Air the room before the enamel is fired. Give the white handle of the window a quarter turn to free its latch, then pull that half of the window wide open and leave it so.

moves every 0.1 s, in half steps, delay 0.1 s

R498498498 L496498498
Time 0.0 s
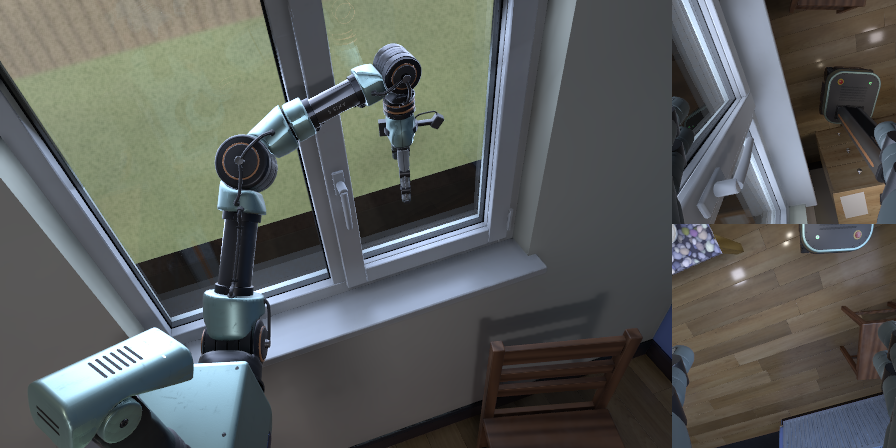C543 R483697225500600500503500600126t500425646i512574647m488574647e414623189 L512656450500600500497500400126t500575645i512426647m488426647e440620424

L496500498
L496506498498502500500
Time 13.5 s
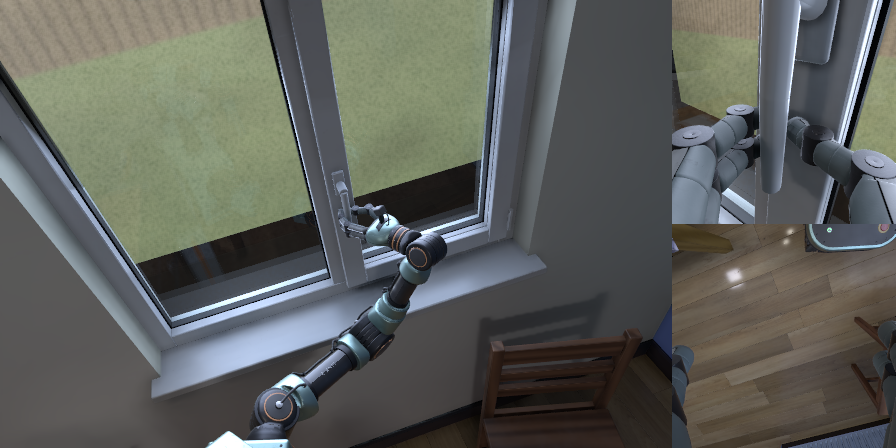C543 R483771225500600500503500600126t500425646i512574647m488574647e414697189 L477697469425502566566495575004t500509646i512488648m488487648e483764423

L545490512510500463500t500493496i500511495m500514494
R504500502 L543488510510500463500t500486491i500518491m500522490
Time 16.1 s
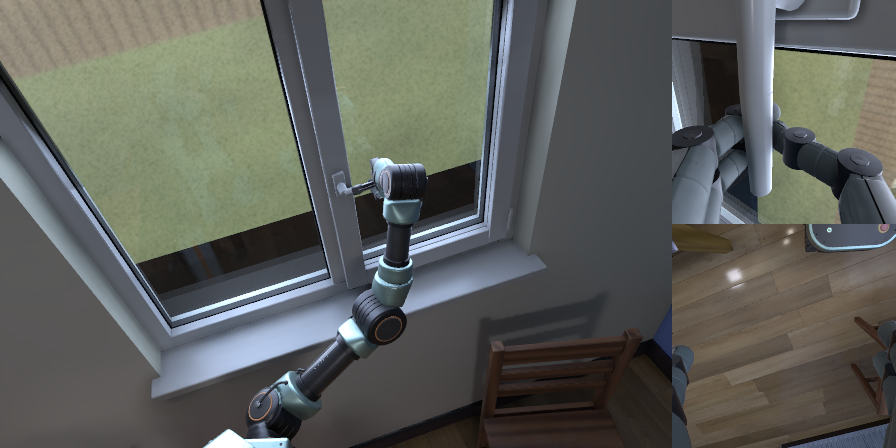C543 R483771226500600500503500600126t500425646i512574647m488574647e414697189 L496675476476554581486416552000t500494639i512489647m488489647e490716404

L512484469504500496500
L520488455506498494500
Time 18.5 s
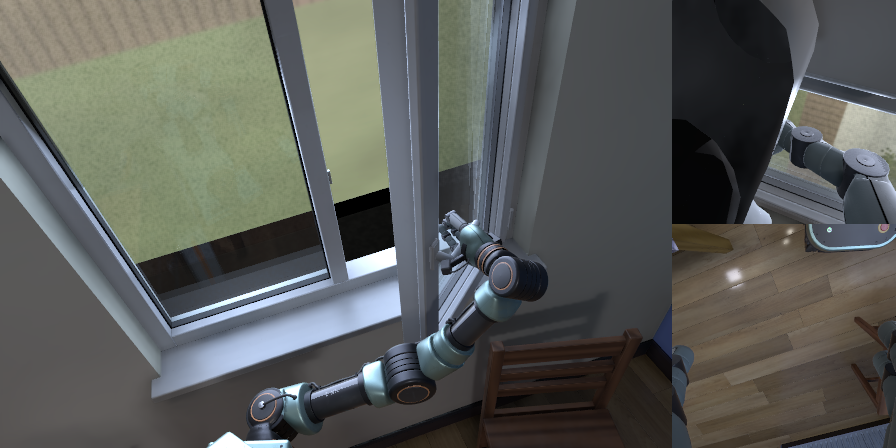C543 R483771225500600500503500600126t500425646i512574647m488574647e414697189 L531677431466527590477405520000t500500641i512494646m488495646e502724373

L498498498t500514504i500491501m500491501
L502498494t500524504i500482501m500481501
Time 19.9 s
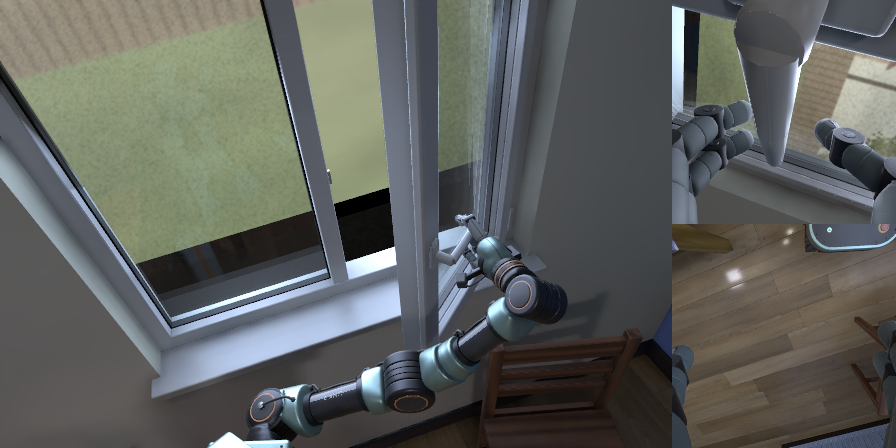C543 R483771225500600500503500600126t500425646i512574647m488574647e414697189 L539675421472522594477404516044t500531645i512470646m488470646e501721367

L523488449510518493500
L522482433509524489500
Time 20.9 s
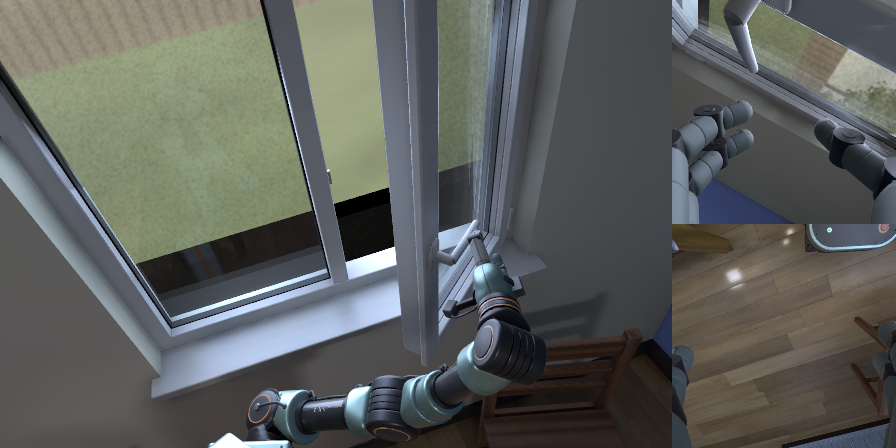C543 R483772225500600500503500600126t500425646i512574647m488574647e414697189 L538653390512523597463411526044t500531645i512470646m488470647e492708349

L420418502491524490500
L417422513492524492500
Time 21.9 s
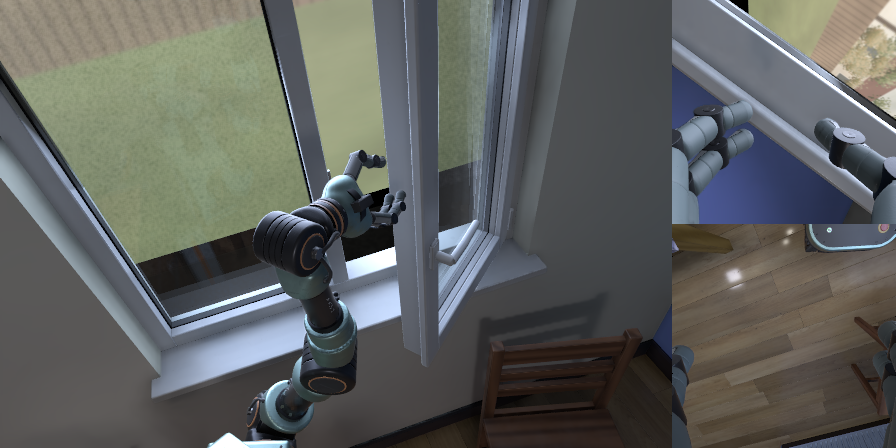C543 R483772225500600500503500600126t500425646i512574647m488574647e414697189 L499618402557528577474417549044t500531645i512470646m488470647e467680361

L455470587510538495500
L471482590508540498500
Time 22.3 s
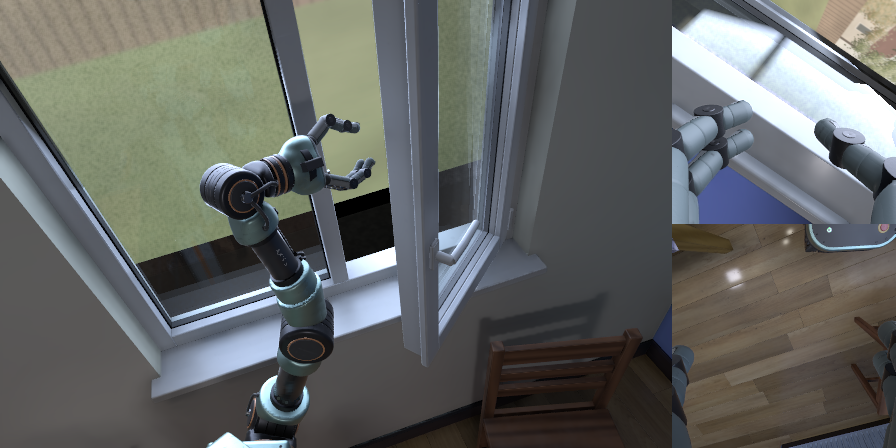C543 R483771225500600500503500600126t500425646i512574647m488574647e414697189 L491611418576523560486414550044t500531645i512470646m488470647e458676376

L536522580496534500500
L547526556494528502500
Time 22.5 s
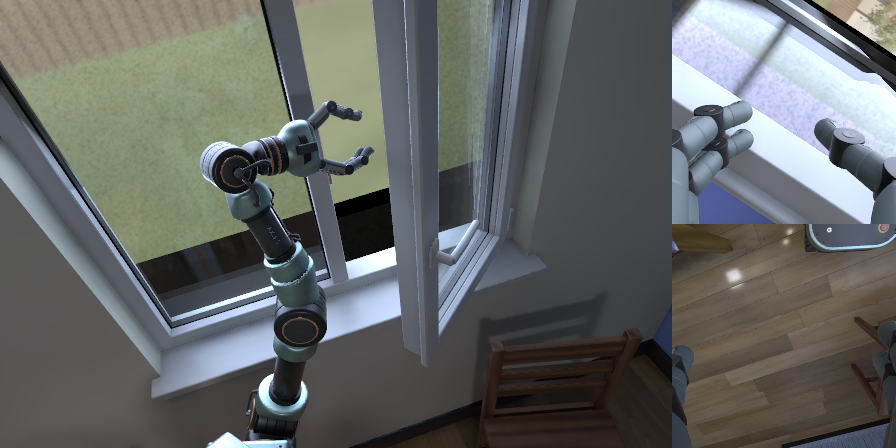C543 R483771225500600500503500600126t500425646i512574647m488574647e414697189 L492612427584522549492414551044t500531645i512470646m488470647e455676384

L549520515496518500500
L545508480498508500500
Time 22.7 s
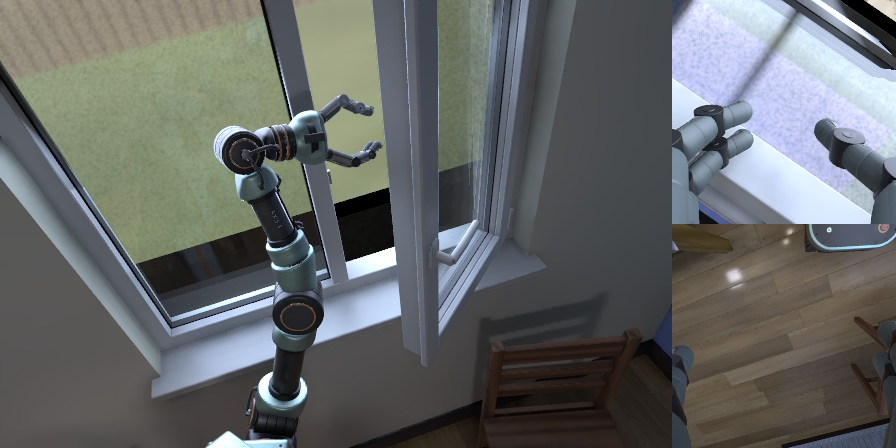C543 R483771225500600500503500600126t500425646i512574647m488574647e414697189 L498615433589524540499415553044t500531645i512470646m488470647e454677390

L538500464
L530496462502498498500
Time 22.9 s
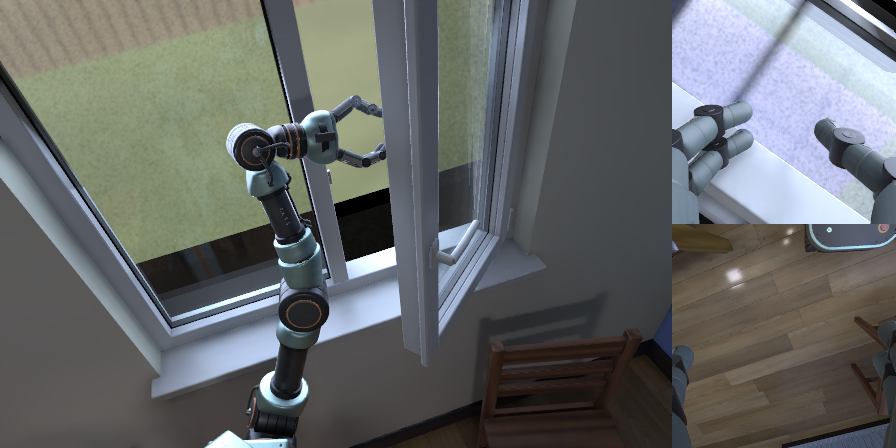C543 R483771225500600500503500600126t500425646i512574647m488574647e414697189 L503617432590524536501416554044t500531645i512470646m488470647e457679391

L532498462504498496500m500499500
L536498464506498494500
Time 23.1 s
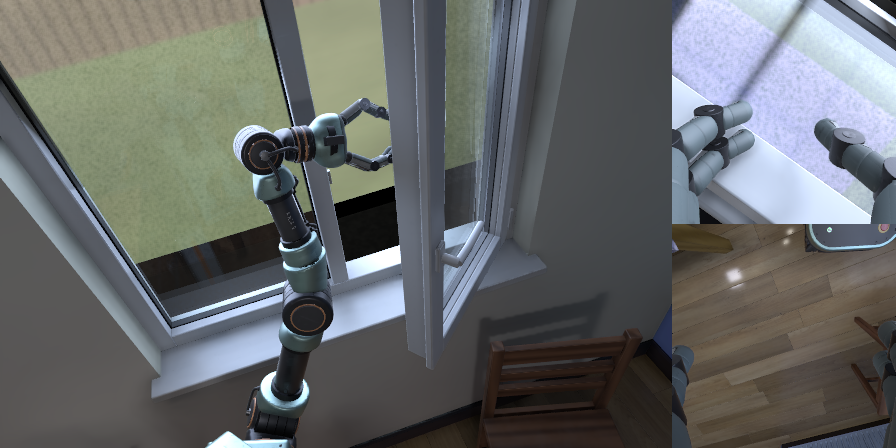C543 R483771225500600500503500600126t500425646i512574647m488574647e414697189 L506616429590524537500416553043t500531645i512470646m488471647e459679389

L540498464506498494500
L546498457508498494500
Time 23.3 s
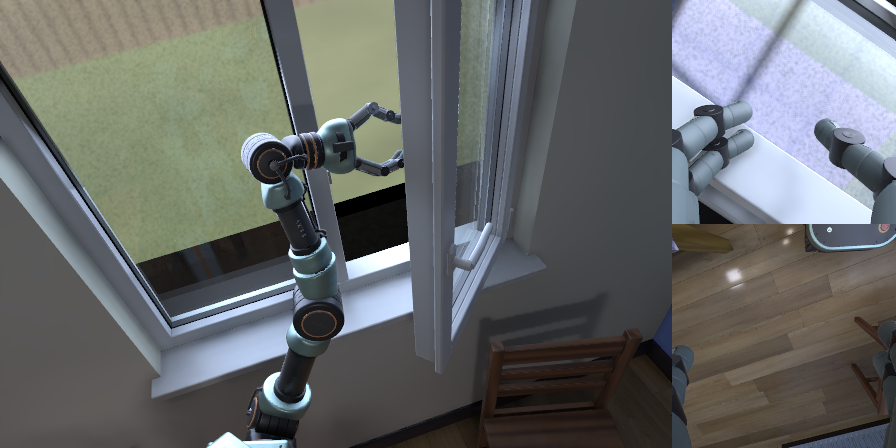C543 R483771225500600500503500600126t500425646i512574647m488574647e414697189 L510616425590521538498414552043t500531645i512470646m488471647e464681387

L555498451510496491500m500499500
L565498446511496489500
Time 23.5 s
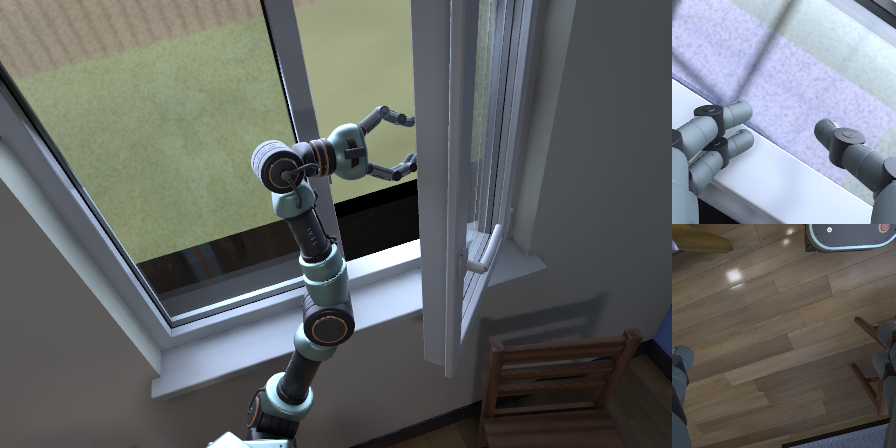C543 R483771225500600500503500600126t500425646i512574647m488574647e414697189 L514616421590518539496413550043t500531645i512470646m488471647e468683384

L571498446511496489500
L571498450510498491500
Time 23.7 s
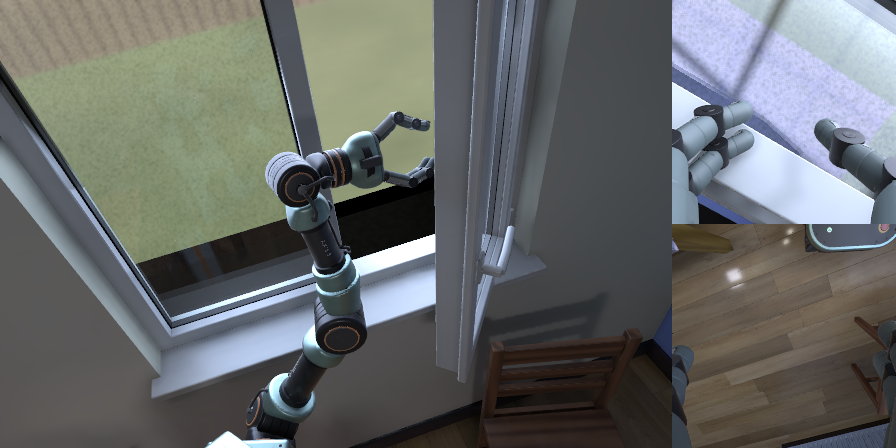C543 R483771225500600500503500600126t500425646i512574647m488574647e414697189 L521616416590513541492412546043t500531645i512470646m488471647e474686381

L566498458510498491500
L562498465510496491500
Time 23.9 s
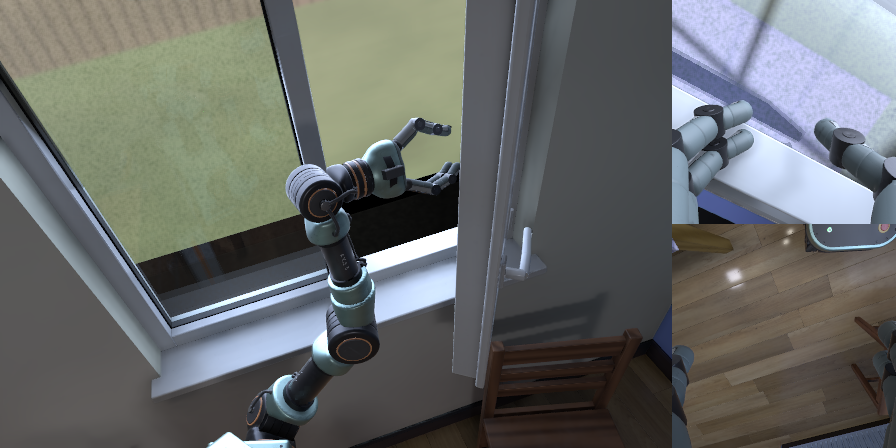C543 R483772225500600500503500600126t500425646i512574647m488574647e414697189 L529616410590509542489410543044t500531645i512470646m488470647e478689378

L558500469510496491500
L558500471510498491500
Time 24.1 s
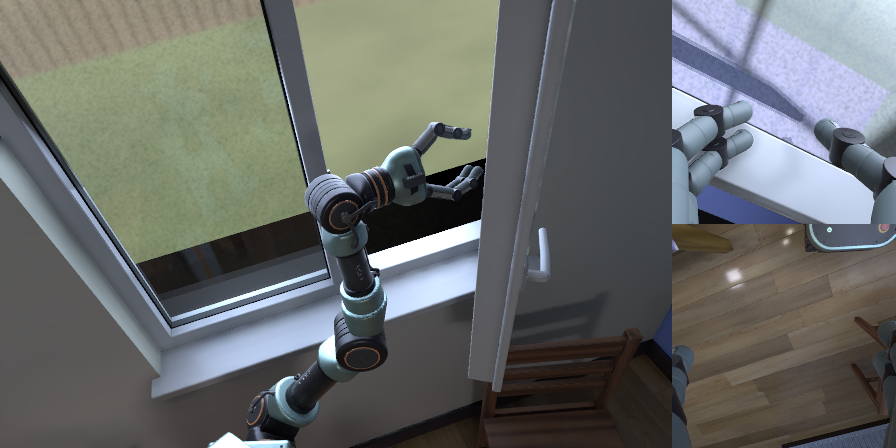C543 R483771225500600500503500600126t500425646i512574647m488574647e414697189 L536616406590505544486409539044t500531645i512470646m488470647e482692375

L557498475508498492500
L555498479508498494500
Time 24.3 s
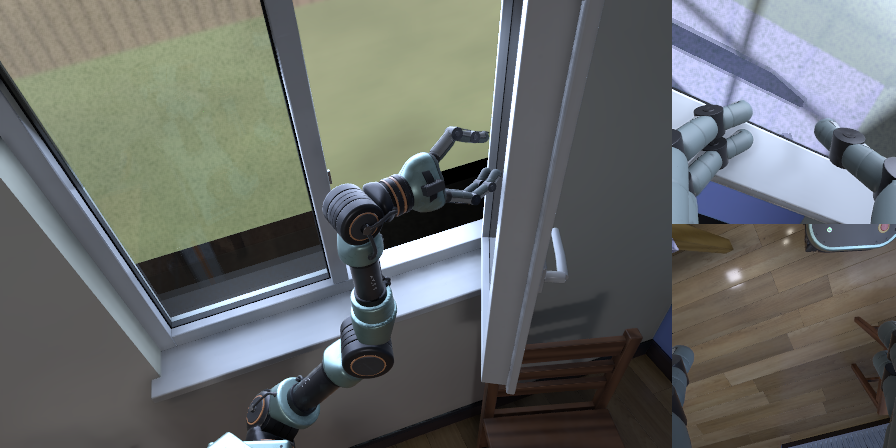C543 R483771225500600500503500600126t500425646i512574647m488574647e414697189 L542616403589501545483408536044t500531645i512470646m488470647e484694373

L551500481508498494500
L547500483508498494500
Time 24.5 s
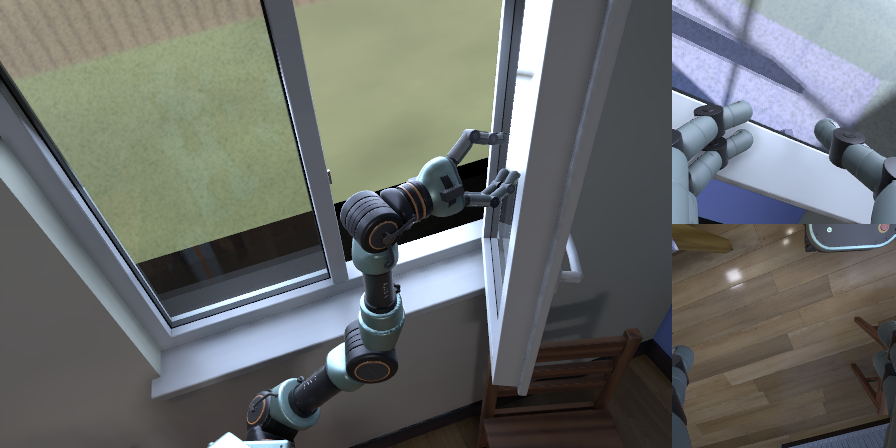C543 R483771225500600500503500600126t500425646i512574647m488574647e414697189 L548616400589498545481408534044t500531645i512470646m488470647e485695371

L545500486506498494500
L541498488506498494500
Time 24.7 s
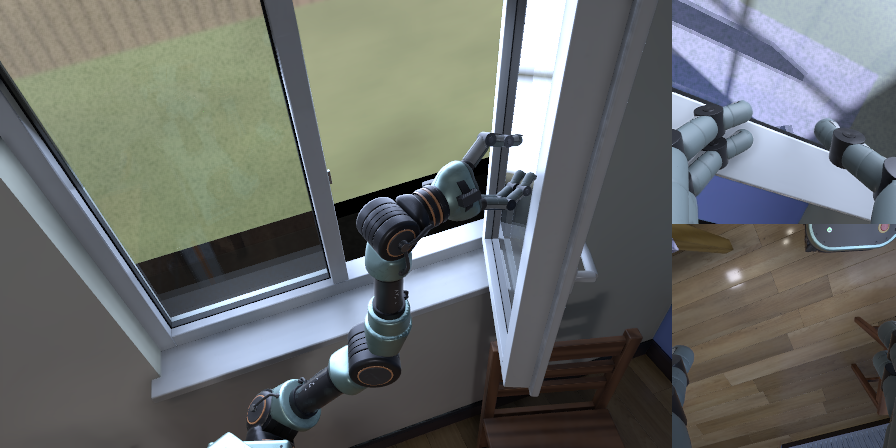C543 R483771225500600500503500600126t500425646i512574647m488574647e414697189 L553616398589495546478407531044t500531645i512470646m488470647e487697370

L538498490506498494500
L536498490506498496500
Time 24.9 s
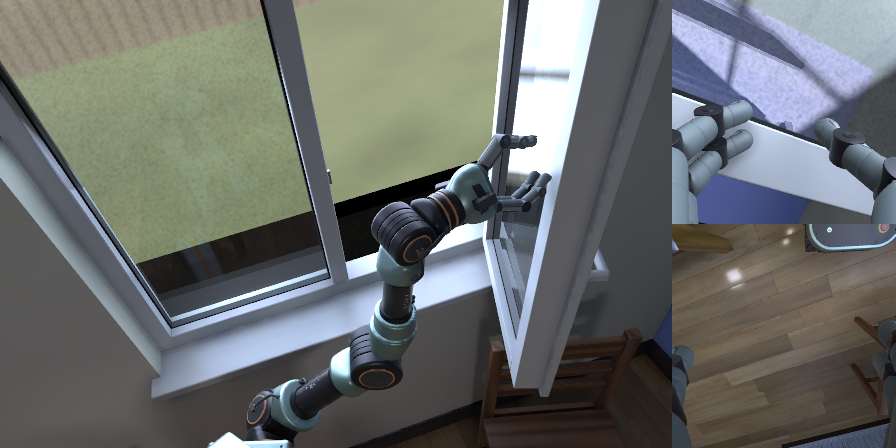C543 R483771225500600500503500600126t500425646i512574647m488574647e414697189 L558616397588492547476407529044t500531645i512470646m488470647e487697369

L532498492504498496500
L528498494504498496500
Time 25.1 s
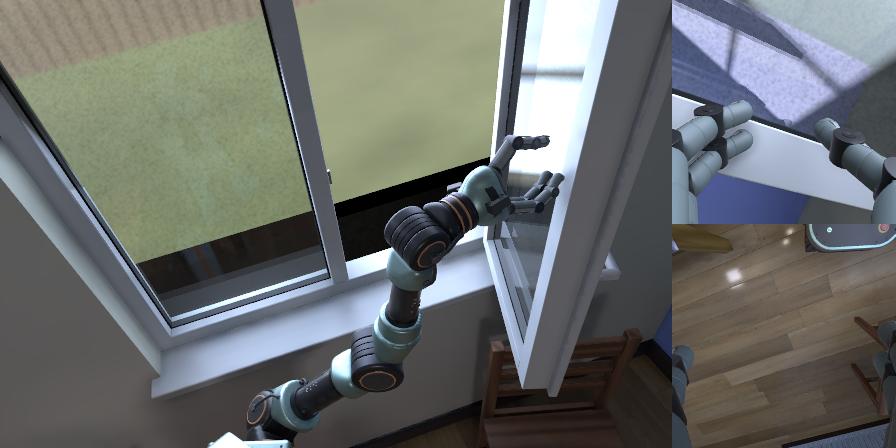C543 R483771225500600500503500600126t500425646i512574647m488574647e414697189 L562616396588490547475407527044t500531645i512470646m488470647e487697368

L524498497504500496500
L520500499
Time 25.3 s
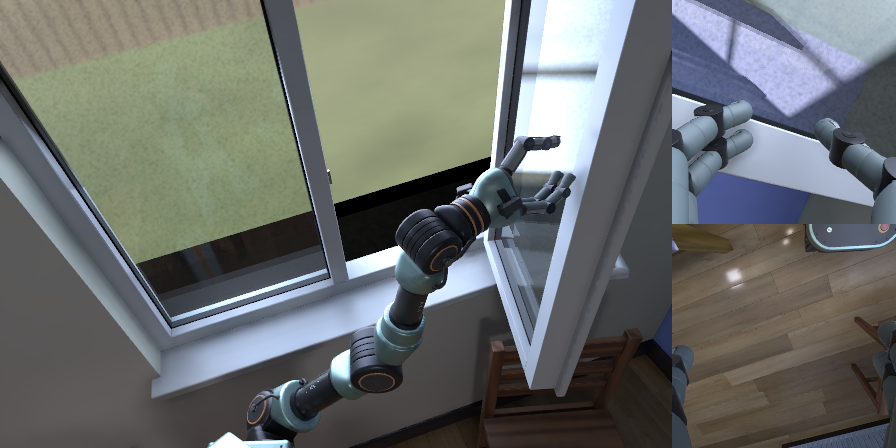C543 R483771225500600500503500600126t500425646i512574647m488574647e414697189 L565616395587488548473407526044t500531645i512470646m488470647e487697367

L514498499502500498500
L504498500
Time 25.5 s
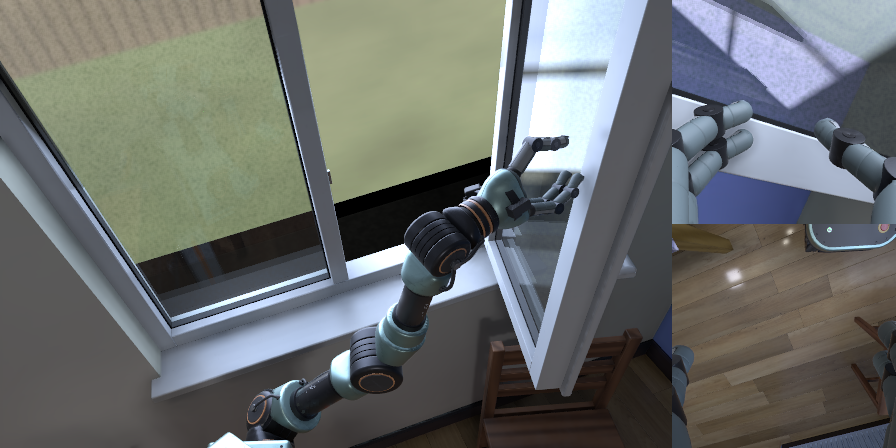C543 R483771225500600500503500600126t500425646i512574647m488574647e414697189 L568616394587487547473407525044t500531645i512470646m488470647e487697367

L484498499502500498500
L462500498
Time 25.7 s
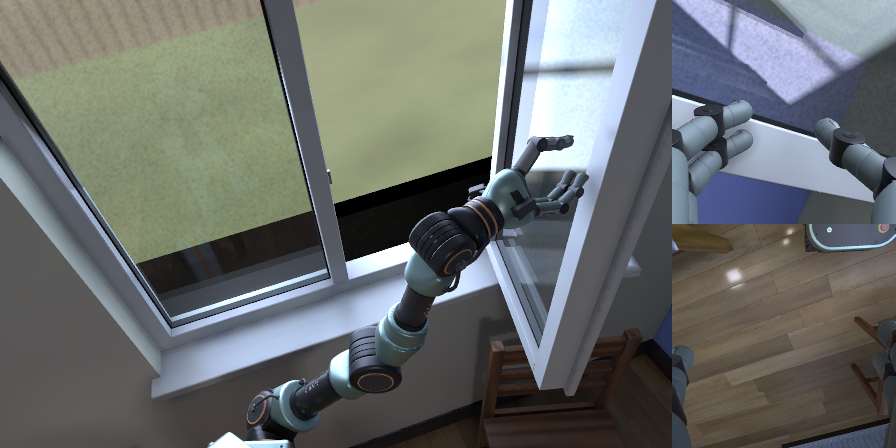C543 R483771225500600500503500600126t500425646i512574647m488574647e414697189 L569616394587486547472407524044t500531645i512470646m488470647e487697367

L444500495
L434498494
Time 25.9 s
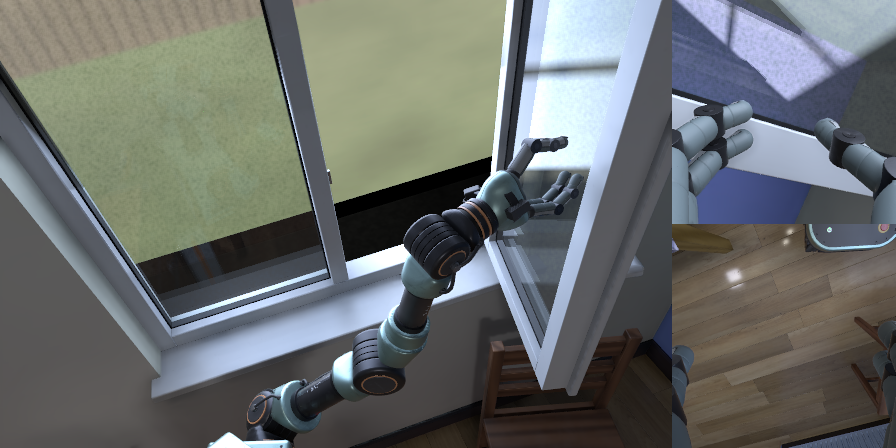C543 R483771225500600500503500600126t500425646i512574647m488574647e414697189 L566616394587485547471407524044t500531645i512470646m488470647e489699367

L425498488
L423498484
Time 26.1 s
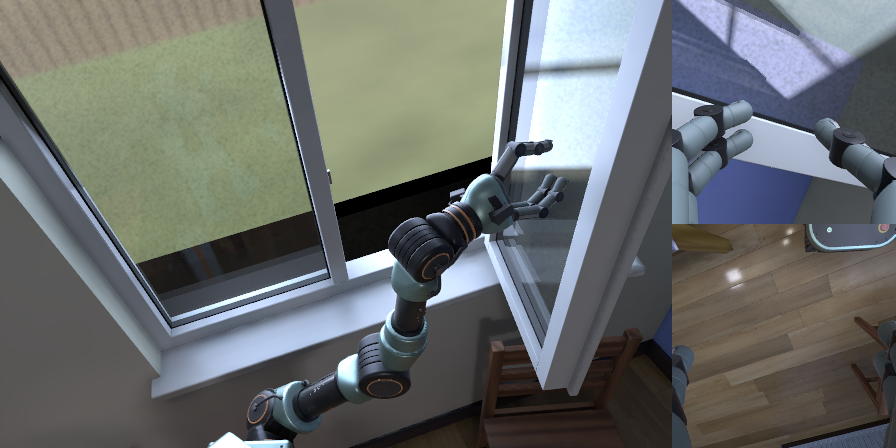C543 R483771225500600500503500600126t500425646i512574647m488574647e414697189 L560616393587485547471407524044t500531645i512470646m488470647e491701366

L433500482
L441498485
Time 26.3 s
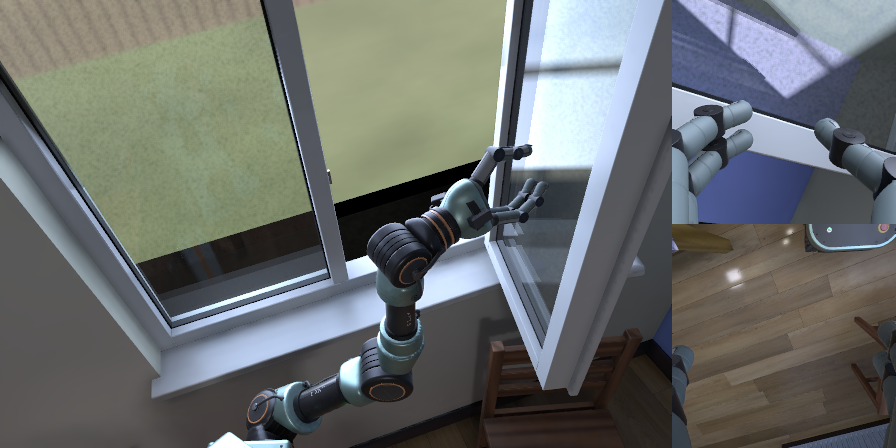C543 R483771225500600500503500600126t500425646i512574647m488574647e414697189 L552616391587485547471407524044t500531645i512470646m488470647e492703365

L453498489
L466498492
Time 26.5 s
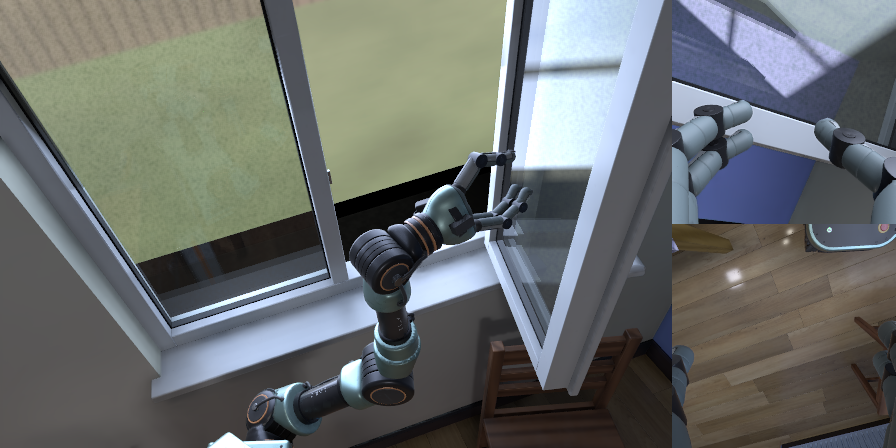C543 R483771225500600500503500600126t500425646i512574647m488574647e414697189 L546616389587485547471407524044t500531645i512470646m488470647e492703363

hold
L492498500
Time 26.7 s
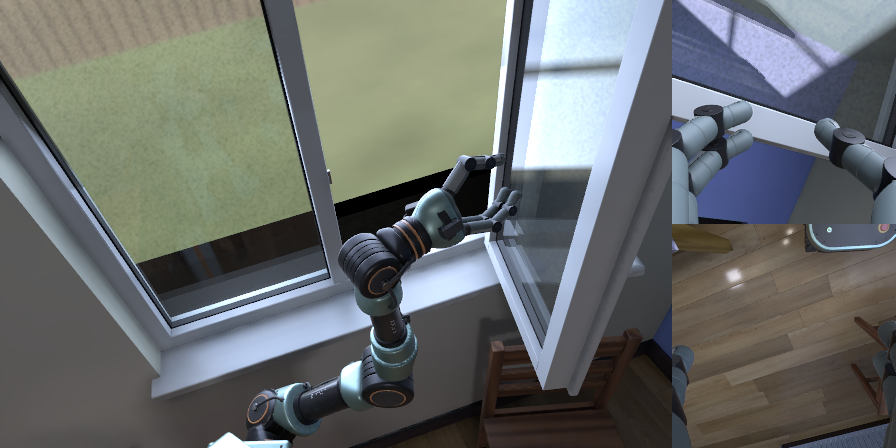C543 R483771225500600500503500600126t500425646i512574647m488574647e414697189 L542616388587485547471407524044t500531645i512470646m488470647e492703362

hold
hold
hold
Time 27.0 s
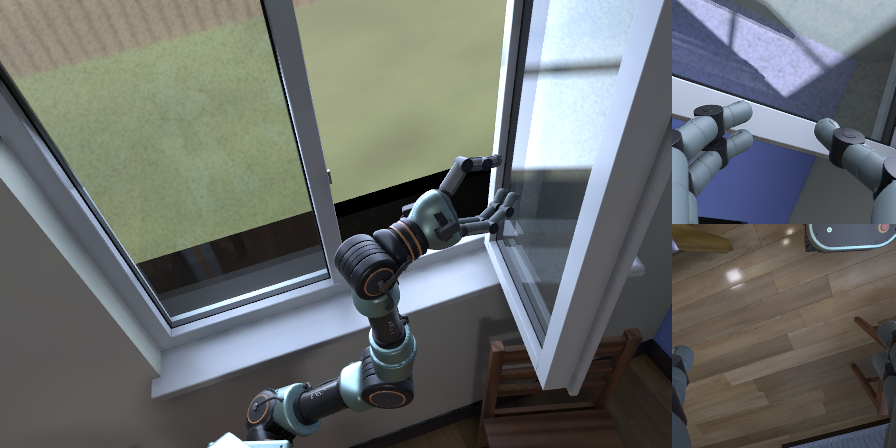C543 R483771225500600500503500600126t500425646i512574647m488574647e414697189 L542616388587485547472407524044t500531645i512470646m488470647e492703362

hold
L496498504
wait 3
